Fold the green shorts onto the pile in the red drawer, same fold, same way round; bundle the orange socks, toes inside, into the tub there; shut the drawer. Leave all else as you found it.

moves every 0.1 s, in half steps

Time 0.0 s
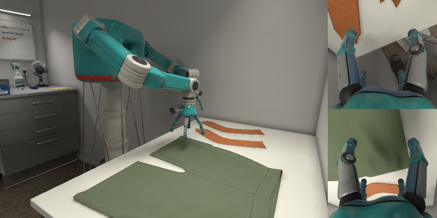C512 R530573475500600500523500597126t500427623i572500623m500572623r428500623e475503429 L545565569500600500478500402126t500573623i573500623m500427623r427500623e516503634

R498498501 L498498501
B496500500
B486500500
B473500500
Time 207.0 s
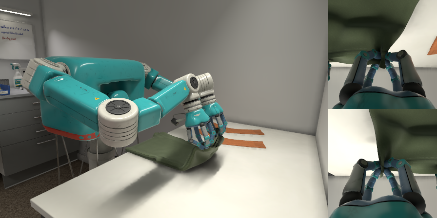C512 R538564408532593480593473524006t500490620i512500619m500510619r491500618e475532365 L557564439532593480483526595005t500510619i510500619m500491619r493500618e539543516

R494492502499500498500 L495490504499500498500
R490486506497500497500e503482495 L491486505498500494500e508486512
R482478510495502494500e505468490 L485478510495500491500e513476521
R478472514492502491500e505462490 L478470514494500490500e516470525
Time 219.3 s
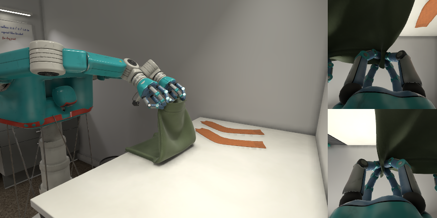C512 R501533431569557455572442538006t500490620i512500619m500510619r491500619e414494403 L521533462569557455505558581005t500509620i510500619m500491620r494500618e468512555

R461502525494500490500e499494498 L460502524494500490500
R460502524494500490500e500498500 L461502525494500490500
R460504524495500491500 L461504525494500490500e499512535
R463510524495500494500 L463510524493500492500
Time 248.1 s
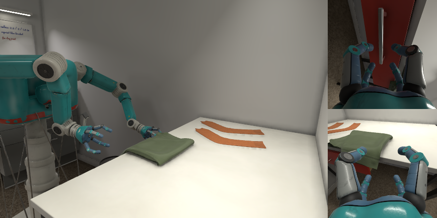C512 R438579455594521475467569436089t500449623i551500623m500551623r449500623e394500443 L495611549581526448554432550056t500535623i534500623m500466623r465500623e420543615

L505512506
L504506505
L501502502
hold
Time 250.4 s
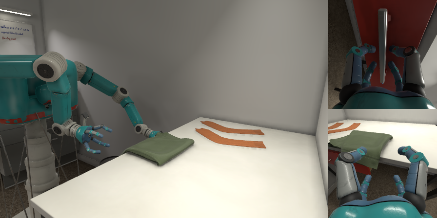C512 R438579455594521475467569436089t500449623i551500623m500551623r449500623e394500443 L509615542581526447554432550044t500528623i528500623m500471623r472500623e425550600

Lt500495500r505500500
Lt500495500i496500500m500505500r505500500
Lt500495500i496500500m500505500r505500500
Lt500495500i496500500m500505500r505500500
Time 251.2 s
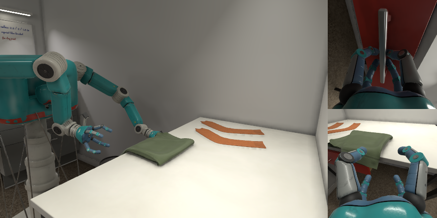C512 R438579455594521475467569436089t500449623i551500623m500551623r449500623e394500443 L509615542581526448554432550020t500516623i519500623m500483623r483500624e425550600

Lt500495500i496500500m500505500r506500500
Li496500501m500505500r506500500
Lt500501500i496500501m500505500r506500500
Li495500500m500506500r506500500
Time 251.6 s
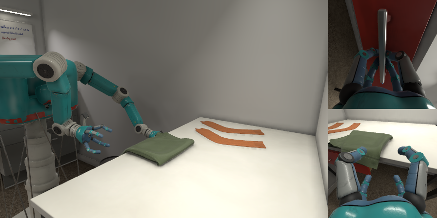C512 R438579455594521475467569436089t500449623i551500623m500551623r449500623e394500443 L509615542581526448554432550011t500513624i515500624m500488623r490500624e425550600

Li494500499m500506499r507500499
Li493500499m500506499r502500499
Lm500506500
Li495500500
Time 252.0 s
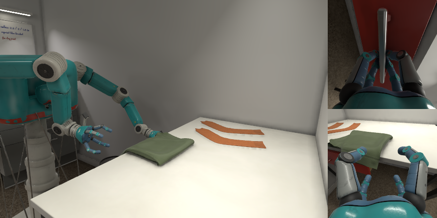C512 R438579455594521475467569436089t500449623i551500623m500551623r449500623e394500443 L509615542581526448554432550009t500514624i509500623m500492624r491500624e425550600

Li495500500m500501499
Lt500499499m500502498r503500498
Lt500491496i487500492m500516491r515500492
Lt500486492i481500486m500523485r521500486
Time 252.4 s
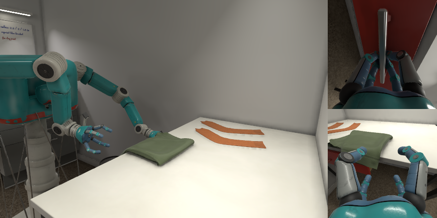C512 R438579455594521475467569436089t500449623i551500623m500551623r449500623e394500443 L509615542581526448554432550004t500511622i506500624m500494624r493500623e425550600

Lt500486493i480500485m500524484r522500486
Lt500487492i478500483m500527481r524500483
Lt500486491i475500480m500530477r526500480
Lt500484489i472500476m500533473r528500476
Lt500482487i470500473m500535469r531500473
Lt500480485i468500469m500537465r533500469
L493498504
L490500503
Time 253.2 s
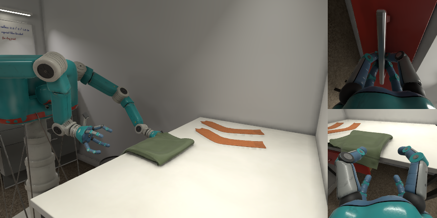C512 R438579455594521475467569436089t500449623i551500623m500551623r449500623e394500443 L509615542581526448554432550000t500507620i505500622m500494624r496500622e425550600

L487500506
L484500509
L479500510
L478500511
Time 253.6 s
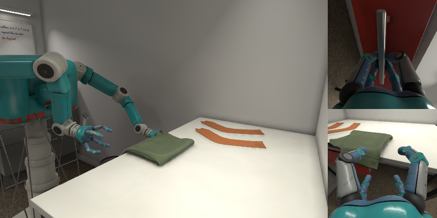C512 R438579455594521475467569436089t500449623i551500623m500551623r449500623e394500443 L508615543581526448554432550000t500507620i505500622m500495624r496500622e424550602

L475500514
L472500516
L466500519
L463498521
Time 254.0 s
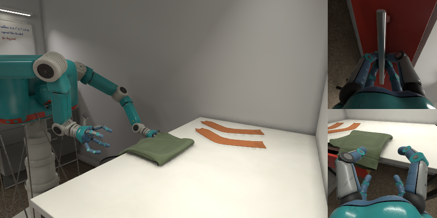C512 R438579455594521475467569436089t500449623i551500623m500551623r449500623e394500443 L503615546581526448554432550000t500507620i505500622m500495624r496500622e422549606

L461498523
L459498522
L456498525
L452498528
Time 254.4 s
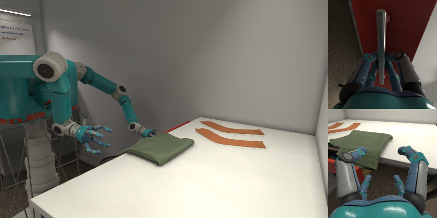C512 R438579455594521475467569436089t500449623i551500623m500551623r449500623e394500443 L496615550581526448554432549000t500507620i505500622m500495624r496500622e419548613

L451498529
L451498529
L450498527
L450498527
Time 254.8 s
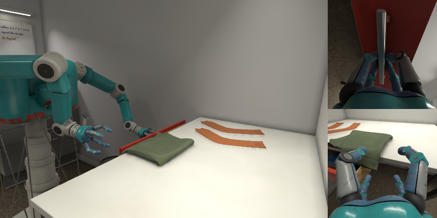C512 R438579455594521475467569436089t500449623i551500623m500551623r449500623e394500443 L488615556581526448554432549000t500507620i505500622m500495624r496500622e415546619

L448498529
L448498529
L450498527
L450498527
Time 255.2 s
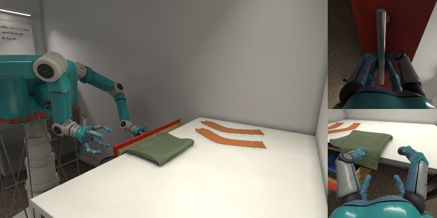C512 R438579455594521475467569436089t500449623i551500623m500551623r449500623e394500443 L479615562581526448554432549000t500507620i505500622m500495624r496500622e411544625

L450498527
L448498529
L448498529
L448498529
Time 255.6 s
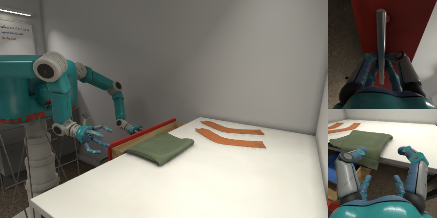C512 R438579455594521475467569436089t500449623i551500623m500551623r449500623e394500443 L470616567581526448554432549000t500507620i505500622m500495624r496500622e407542630

L450498527
L450498527
L450498527
L448498529
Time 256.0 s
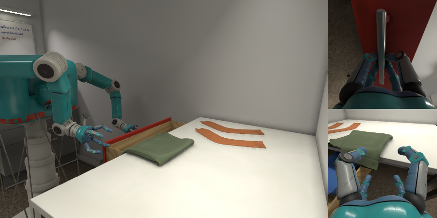C512 R438579455594521475467569436089t500449623i551500623m500551623r449500623e394500443 L461616573581526448554432549000t500507620i505500622m500495624r496500622e403539634

L450498527
L450498527
L453498525
L454498523498500501500
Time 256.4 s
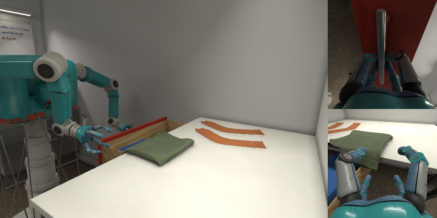C512 R438579455594521475467569436089t500449623i551500623m500551623r449500623e394500443 L453616578581526448554432549000t500507620i505500622m500495624r496500622e399537638

L459498522
L460498521
L465498517
L468498515
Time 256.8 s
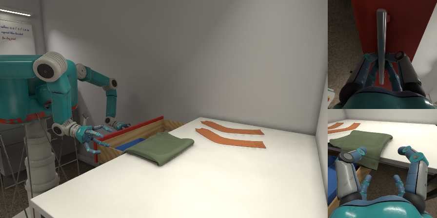C512 R438579455594521475467569436089t500449623i551500623m500551623r449500623e394500443 L447616583581526447554432550000t500507620i505500622m500495624r496500622e396536640

L472498513
L474498512
L477498510
L480498507
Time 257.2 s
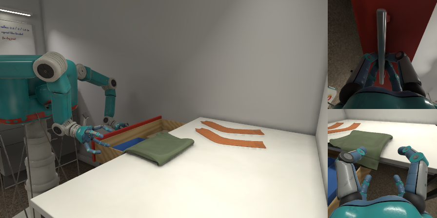C512 R438579455594521475467569436089t500449623i551500623m500551623r449500623e394500443 L443616585581526447554432550000t500507620i505500622m500495624r496500622e394535641

L484498506
L487498503
hold
hold
L490498501
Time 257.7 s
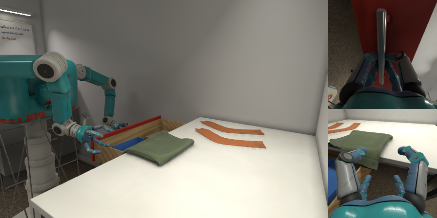C512 R438579455594521475467569436089t500449623i551500623m500551623r449500623e394500443 L442616586581526447554432550000t500507620i505500622m500495624r496500622e394535641

L487498503
L482498507
L481498508500498500500
L481498508
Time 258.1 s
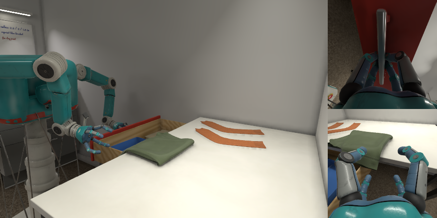C512 R438579455594521475467569436089t500449623i551500623m500551623r449500623e394500443 L440616587581526448554432550000t500507620i505500622m500495624r496500622e393535642

L482498507500500500500
L482498507
L481498508
L481498508
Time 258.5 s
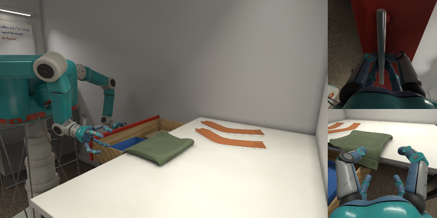C512 R438579455594521475467569436089t500449623i551500623m500551623r449500623e394500443 L438616588581526448554432550000t500507620i505500622m500495624r496500622e393535642

L481498508
L481498508
L481498508
L481498508
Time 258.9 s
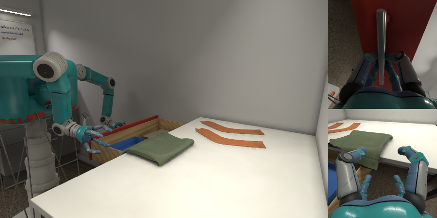C512 R438579455594521475467569436089t500449623i551500623m500551623r449500623e394500443 L436616589581526448554432550000t500507620i505500622m500495624r496500622e392534643

L482498507
L482498507
L484498506
hold
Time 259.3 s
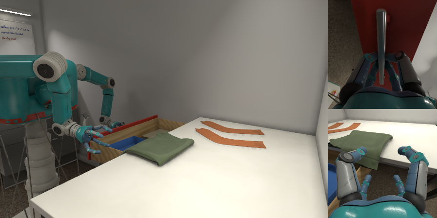C512 R438579455594521475467569436089t500449623i551500623m500551623r449500623e394500443 L434616590581526448554432550000t500507620i505500622m500495624r496500622e391534643

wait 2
L494498500t500489493i480500485m500524483r521500485
Lt500499499i498500499m500503499r502500499
Lt500501500i501500500m500499500r499500500
Lt500502500i502500500m500498500r498500500
L497496500t500503499i503500499m500498498r497500499
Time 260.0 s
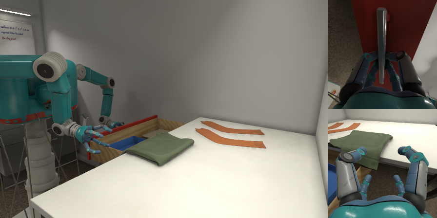C512 R438579455594521475467569436089t500449623i551500623m500551623r449500623e394500443 L434616590581526448554432550005t500510621i508500623m500491625r493500623e391534643

Lt500507500i509500499m500492498r491500499
Lt500520501i519500500m500482499r482500500
Lt500522502i524500500m500478500r478500501
L500498500t500515502i518500501
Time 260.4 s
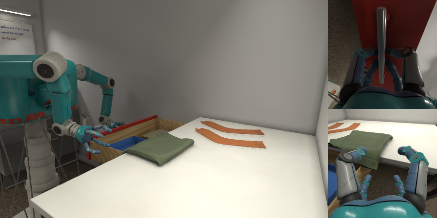C512 R438579455594521475467569436089t500449623i551500623m500551623r449500623e394500443 L434615590581526448554432550035t500527622i522500622m500478623r479500622e391534643

Lt500505501i510500501r489500501
Lt500499501i502500501m500497500r496500501
Lr499500500
hold
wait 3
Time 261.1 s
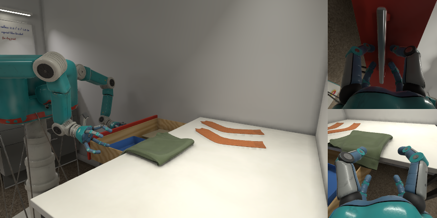C512 R438579455594521475467569436089t500449623i551500623m500551623r449500623e394500443 L434616590581526448554432550048t500531623i531500623m500469623r470500623e391534643

hold
L500498500
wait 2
L496498501t500501500i501500500m500499500r498500500
R500498500 L493498504t500502500i502500500m500498500
L488498508
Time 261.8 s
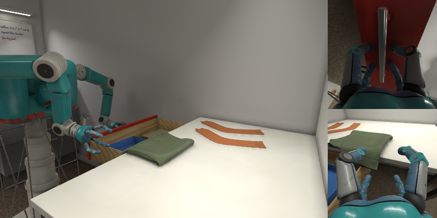C512 R438579455594521475467569436089t500449623i551500623m500551623r449500623e394500443 L433616591581526448554432550050t500532623i532500623m500468623r468500623e390534643

L485496510i502500500r498500500
L480494514t500501500
L479492515t500501500i502500500m500498500r498500500
L477490517t500501500
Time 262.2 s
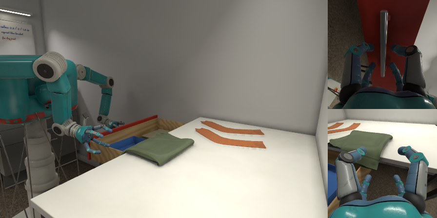C512 R438579455594521475467569436089t500449623i551500623m500551623r449500623e394500443 L429615594581526448554432550053t500533623i533500623m500467623r467500623e389533644

L478488514t500502500
L482482510r499500500
L490476506t500502500i501500500m500499500r498500500
L491464502
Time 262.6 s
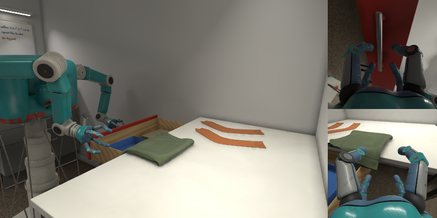C512 R438579455594521475467569436089t500449623i551500623m500551623r449500623e394500443 L426611596581526448554432550056t500535623i534500623m500466624r465500623e388529646

L492452499t500501500i502500500m500498500
L492442497
L492438494t500501500i502500500m500498500r498500500
L492440494500502500500
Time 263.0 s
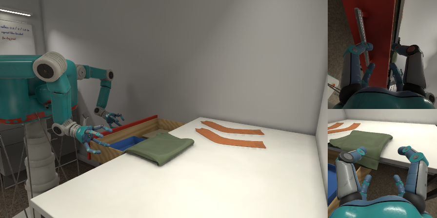C512 R438579455594521475467569436089t500449623i551500623m500551623r449500623e394500443 L424599595581526448554432550059t500536623i536500623m500464624r464500623e388519648

L494444490t500502500i502500500m500498500r498500500
L500446484500504497500t500502500
L506448479499506498500t500503500i503500500m500497500r498500500
L512450471500506500500
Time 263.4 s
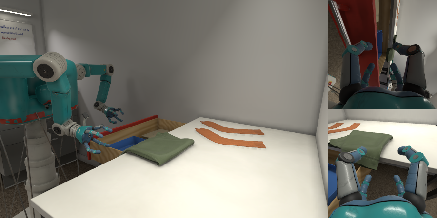C512 R438579455594521475467569436089t500449623i551500623m500551623r449500623e394500443 L425588591579526445555432548063t500538623i538500623m500462623r462500623e389508648

L517452464500504500500t500503500i503500500m500497500r497500500
L520456462500506500500t500502500
L523462459500506500500t500502500i502500500m500498500r497500500
L523470456500506500500i502500500
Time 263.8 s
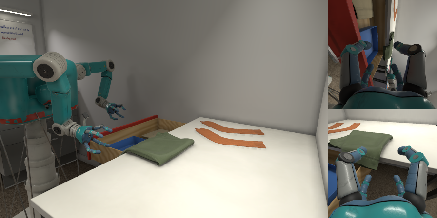C512 R438579455594521475467569436089t500449623i551500623m500551623r449500623e394500443 L429579582577526442557432545068t500541623i540500623m500460623r460500623e390501647

Rt500504500i496500500m500496500r504500500 L522478455499506498500t500502500i502500500m500498500r498500500
Rt500505500i495500500m500495500 L520488456
Rm500495500r505500500e500508484 L518494456500502500500i502500500m500498500r498500500
R500500503t500503500i496500500m500495500r504500500 L515498456500502500500t500501500
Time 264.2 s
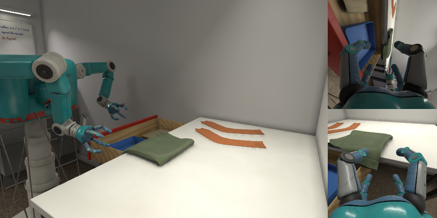C512 R438579455594521474467569436080t500453623i547500623m500547623r453500623e394501442 L433577572576526440558432544071t500542623i542500623m500458623r458500623e392504646

Rt500502500i497500500m500497500 L515498453499502498500t500501500m500498500
R501504504500502500500t500499500i499500500m500499500r501500500 L515500450499502498500e523534493
R501502504t500505499i491500499m500491499r509500499 L514498449500502500500t500501500i501500500r499500500
R503502503499502498500t500501500i499500500m500499500r501500500 L513498447500502500500t500501500
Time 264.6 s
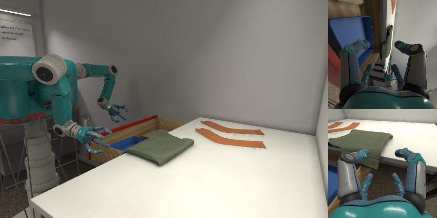C512 R439580456594521473467569436072t500456623i542500623m500542623r458500623e394503441 L437578561575526439559432544073t500543623i543500623m500457623r457500623e396512644

R502500506499502498500t500507499i491500499m500492499r508500499 L513496447t500502500i502500500m500499500r498500500
R501504507499502498500t500499500i503500500m500503500r497500500 L513500447499502498500
R502504506499502498500 L514500446i502500500m500498500r498500500
R502506506500504500500 L514500446500502500500
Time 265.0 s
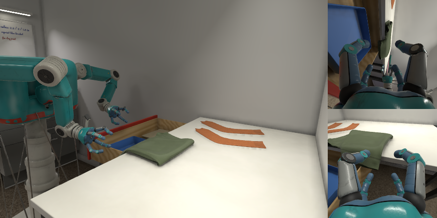C512 R439582457594519471466569436072t500457623i542500623m500542623r457500623e394505443 L440578549575525438559432543076t500545623i545500623m500456623r455500623e401521641

R504506507502504499500e500516497 L514498446t500501500m500498500
R504506507500502497500e500518497 L515500447500502500500i501500500r499500500
R504506507499504498500e500516503 L518502448t500502500i502500500r498500500
R502506509499504498500 L518502450499502498500m500499500
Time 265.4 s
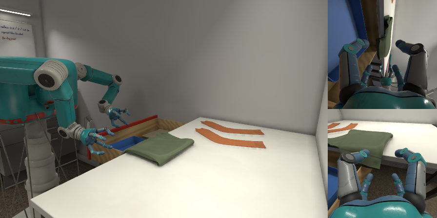C512 R440583459593519469465570437074t500456623i544500623m500543623r456500623e394508443 L444579537574525437559432543078t500546623i546500623m500454623r454500623e407530635

R502506509 L518500450m500499500
R504506507499504498500e498520501 L518500450
R504508507499504498500e498524494 L519502452499500498500t500501500i501500500m500499500r499500500
R504508507499504498500e498522504 L520506456497500497500m500499500
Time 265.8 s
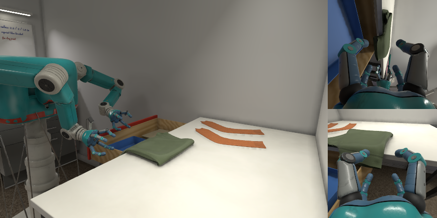C512 R441585460592517466464570438074t500456623i544500623m500543623r456500623e394512443 L448580526574523436559431543080t500547623i547500623m500454623r453500623e412538627

R505508509e498518507 L520508456499498496500
R503506510500502497500e498518504 L522512455497498497500m500499500
R504506507500504497500e497520497 L523512454497498497500t500501500i501500500m500499500r499500500
R504508507 L522514455497498497500
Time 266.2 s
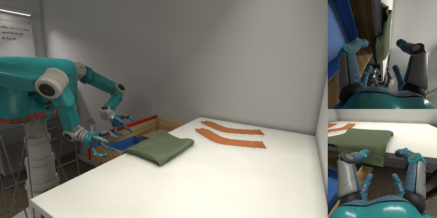C512 R442588462592516464463570439074t500456623i544500623m500543623r456500623e393516444 L453583516575520437556431545081t500548623i547500623m500453623r453500623e416545618

R504504507499504498500 L522516458497500497500m500499500
R502506509499504498500 L522518458497500497500i501500500m500499500r499500500
R502506509e496522495 L521518461497498497500
R502504506500502500500e497524490 L520518465
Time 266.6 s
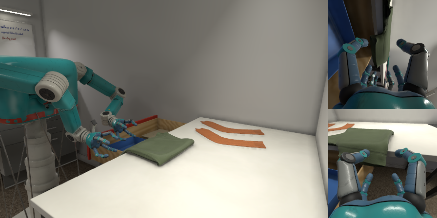C512 R443589464591515462463570439074t500456623i544500623m500543623r456500623e393520445 L458587507576517437554430547082t500548623i548500623m500452623r452500623e418552609

R503504503499504498500e496522493 L520516467499500498500t500501500i501500500m500499500r499500500
R502504506 L518514472497500497500
R502504506502502499500 L515512477
R502502506502502499500 L512510480499498498500
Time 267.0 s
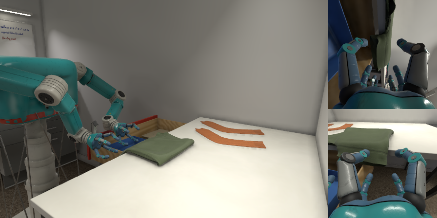C512 R444591465590515460462570440074t500456623i544500623m500543623r456500623e392523444 L462591501576515437553430548084t500549623i548500623m500452623r452500623e419556603

R501502504499502498500 L510510481
R500502503 L510508487
R500500503 L508504491m500499500
L503502492499500498500
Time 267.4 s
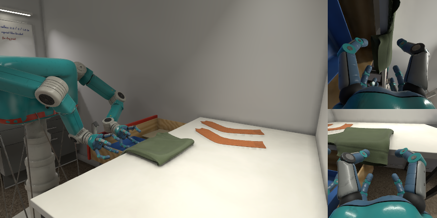C512 R444591465590514459462570440074t500456623i544500623m500543623r456500623e392525445 L464593498577515438553430548084t500549623i548500623m500451623r451500623e419558599

R500498503 L502500493
R498498501500502500500
hold
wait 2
R500498500t500499500i501500500m500501500r499500500 L500498500t500501500i501500500r499500500
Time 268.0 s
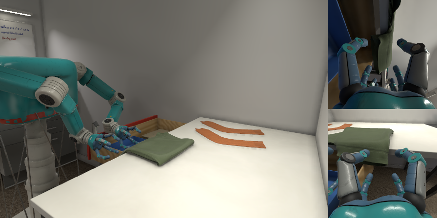C512 R444592465590514458461570440074t500456623i544500623m500543623r456500623e392525446 L464593498577514438552430549084t500549623i549500623m500451623r451500623e419559598

R500500500
R498502501t500497500i503500500m500504500r497500500 L500500500t500502500i503500500m500498500r497500500e502498496
R500504500500500497500r497500500 L500502500499500498500t500502500e502498496
R502504499t500494500i506500500m500506500r494500500 L502504499t500504500i504500500m500496500r496500500
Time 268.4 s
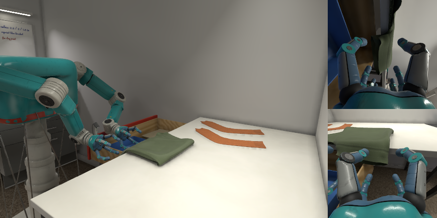C512 R445593465590513458462570440080t500453623i546500623m500547623r454500623e391526446 L465594497577513438552430549088t500551623i551500623m500450623r449500623e420558597

R503506497497498497500e496516495 L503504497497500497500m500496500
R506506498t500494500i507500500m500506500r493500500e496518495 L505502496t500505500i505500500m500495500r495500500
R506506495500500497500t500495500i506500500m500505500 L506502495499500498500
R507504496500500497500t500497500i504500500 L508502493500500497500t500503500i504500500m500496500r496500500
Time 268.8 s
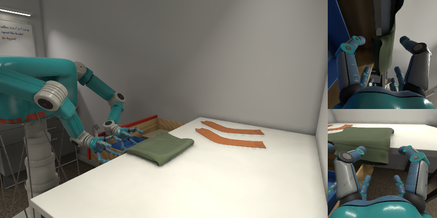C512 R446594465590511459464571439093t500447623i553500623m500553623r447500623e391529445 L466595496577511437551430550097t500556623i555500624m500445624r445500623e419559596

R507504496497500497500t500495500i506500500m500506500r494500500 L508502493499500496500t500503500i504500500m500496500r496500500
R507502496 L508500493
R506500498500500497500t500495500i505500500m500506500r494500500 L506500495t500503500i503500500m500497500r497500500
R507498496r497500500 L508498493499498498500
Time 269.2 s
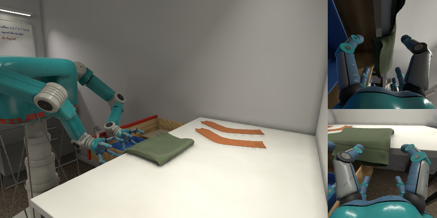C512 R448595464591509459465571439103t500442623i558500623m500558623r442500623e390531446 L468596495577510437549429550104t500559623i559500624m500441624r441500623e419560594

R507498496 L509498495
R509498495 L509498495
R509498495 L508498493
R507498496 L508498493
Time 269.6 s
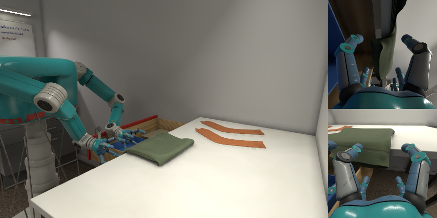C512 R450596463591509459465571439106t500441623i559500623m500560623r441500623e390531445 L470596494578509438549429551105t500560623i559500624m500441624r441500623e420561592

R507498496 L509498495
R509498495 L509496495
R509498495 L508496493
R509496495e498508491 L508498493
